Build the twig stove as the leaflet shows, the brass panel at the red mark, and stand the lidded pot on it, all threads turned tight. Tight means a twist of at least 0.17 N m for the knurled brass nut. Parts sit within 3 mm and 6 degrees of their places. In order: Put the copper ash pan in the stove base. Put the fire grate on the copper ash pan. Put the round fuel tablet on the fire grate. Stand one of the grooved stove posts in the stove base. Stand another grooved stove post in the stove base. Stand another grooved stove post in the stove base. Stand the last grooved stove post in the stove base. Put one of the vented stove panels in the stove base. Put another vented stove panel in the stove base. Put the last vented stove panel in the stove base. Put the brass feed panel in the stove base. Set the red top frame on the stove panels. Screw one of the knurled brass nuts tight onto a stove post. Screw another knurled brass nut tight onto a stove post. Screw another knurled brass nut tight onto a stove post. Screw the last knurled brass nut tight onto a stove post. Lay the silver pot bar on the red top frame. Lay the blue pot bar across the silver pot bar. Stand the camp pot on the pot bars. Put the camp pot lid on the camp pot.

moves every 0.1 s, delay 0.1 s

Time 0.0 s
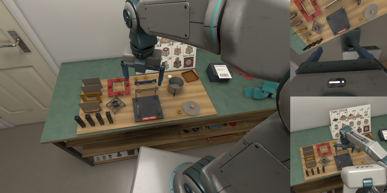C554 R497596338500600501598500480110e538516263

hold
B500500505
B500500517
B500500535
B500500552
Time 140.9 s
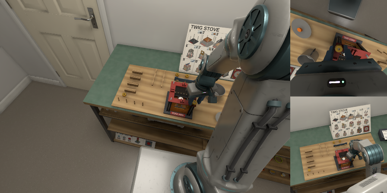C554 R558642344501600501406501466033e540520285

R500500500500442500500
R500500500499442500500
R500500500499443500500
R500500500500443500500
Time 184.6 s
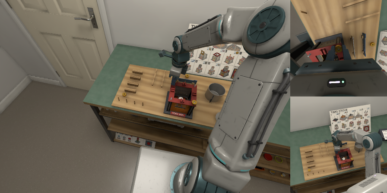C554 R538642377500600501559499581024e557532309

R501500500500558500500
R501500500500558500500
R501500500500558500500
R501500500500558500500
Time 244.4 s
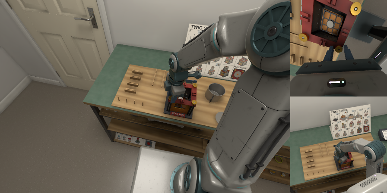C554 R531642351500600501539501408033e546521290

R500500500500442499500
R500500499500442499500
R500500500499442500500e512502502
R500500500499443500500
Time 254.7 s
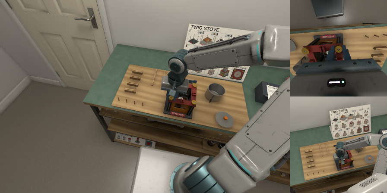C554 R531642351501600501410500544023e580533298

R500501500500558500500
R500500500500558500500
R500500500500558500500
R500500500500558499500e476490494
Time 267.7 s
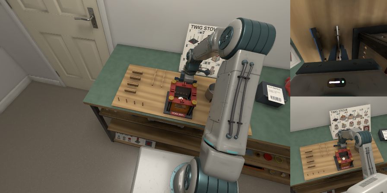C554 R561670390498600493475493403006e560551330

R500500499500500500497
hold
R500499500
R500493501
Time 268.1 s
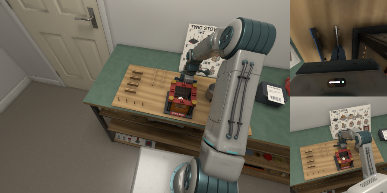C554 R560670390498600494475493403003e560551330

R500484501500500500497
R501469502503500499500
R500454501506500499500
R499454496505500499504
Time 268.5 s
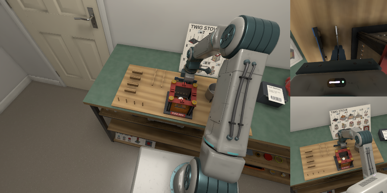C554 R561662390499600497475497403002e559545325

R497452492503500499500
R494449486e494473468
R492452481
R490461475
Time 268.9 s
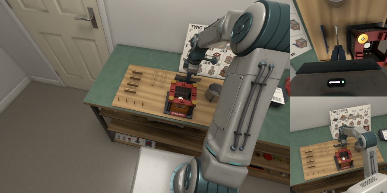C554 R559642386500600501475501403003e556533311

R486471468
R483484460
R482496457
R483504461
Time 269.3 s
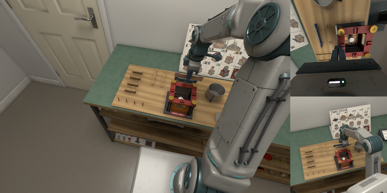C554 R553632371500600501475501403003e551524296

R487507470
R492509482
R497510492
R499507498
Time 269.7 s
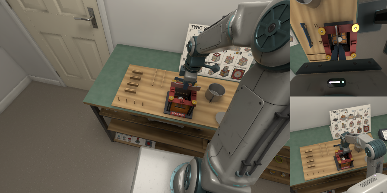C554 R548635361500600501475501403003e549522292

R500503500
R500500500500499500500
hold
hold
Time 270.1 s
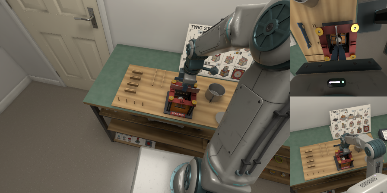C554 R548636360500600500476500403003e549522292

R501503500
R501506500
R500508500
R500508500
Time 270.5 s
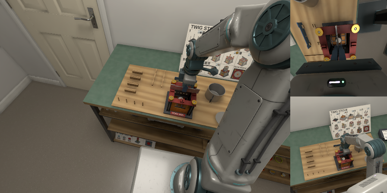C554 R548638360500600500476500403003e549523294

R500508500
R500507500
R500504500
hold
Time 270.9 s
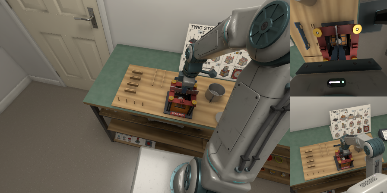C554 R548641360500600500476500403003e549524295

hold
R500501500500500500511
hold
hold
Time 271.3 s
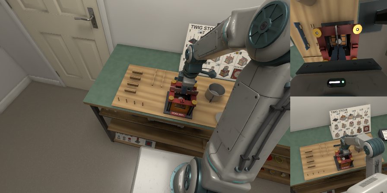C554 R548642360500600500476501403014e549524296

hold
R500495500
R500486500
R500479500
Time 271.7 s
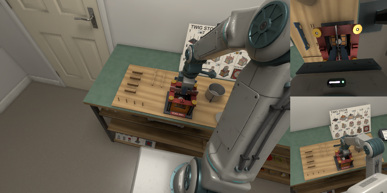C554 R548640360500600500476500403014e549523294

R501476500
R504481507500500500506
R508491517
R513501528
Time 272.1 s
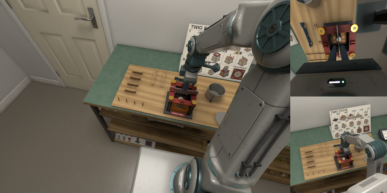C554 R549632362500600501476501403020e549522292

R518507538e515515532
R521512543
R522517545
R519523542
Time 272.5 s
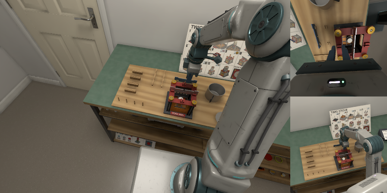C554 R556635378500600500476500403020e555530307

R517529538
R517533535501501500500
R516534534
R514533530
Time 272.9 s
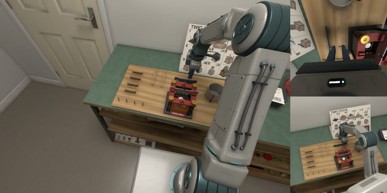C554 R564647394500600500475500403020e560543322

R511530524
R507524515
R503517507
R501510502
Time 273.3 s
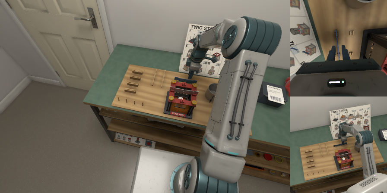C554 R568659402500600500475500403020e562552330

hold
hold
hold
R500506500e504504502
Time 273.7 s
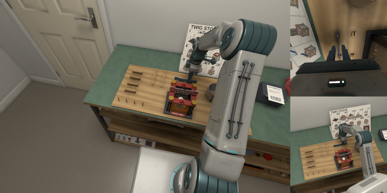C554 R568661403500600501475501403020e562552331

R500513500
R500518500
R500518500
R500515500
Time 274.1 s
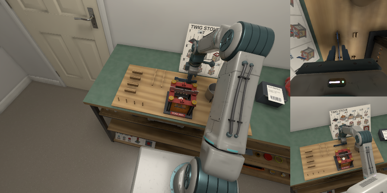C554 R568667403500600501475501403020e563556333

R500509500
R500505500
R500504500500500500493
hold
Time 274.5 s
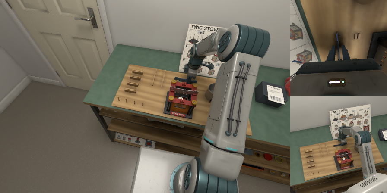C554 R568670403500600501475501403012e563557334

R500500500500500500495
hold
R500500500500500500497
hold
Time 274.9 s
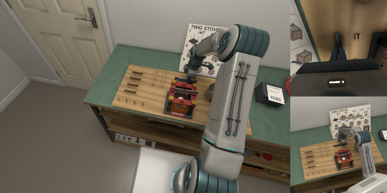C554 R568670403500600501475501403002e563557334

R500499500
R500490500
R500479499500499500500
R497465495500494500504
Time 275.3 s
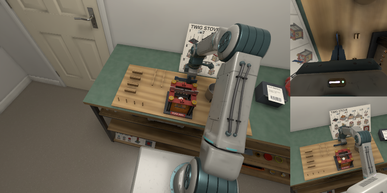C554 R568666403500600501476501403002e563555332

R494457489500487500500
R492451483500481500500
R491449479500477500500
R489449478499474500500e501470466
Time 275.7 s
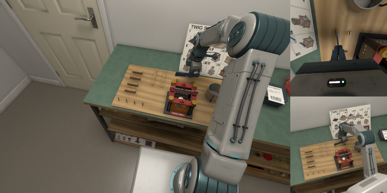C554 R565647397500600501500501400002e562542321

R488452476499472500500
R486461473499468500500
R484470469500464500500
R483481467500461500500
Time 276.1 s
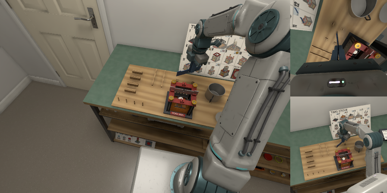C554 R559630385501600501545501411002e561531307

R484490466499460500500
R484497466499460500500
R484501467499462500500
R485504470499466500500
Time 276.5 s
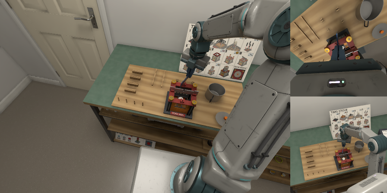C554 R552628371501600501586500449002e559525295

R488507476499472501500
R493510486500482501500
R497512494500492500500
R498508498
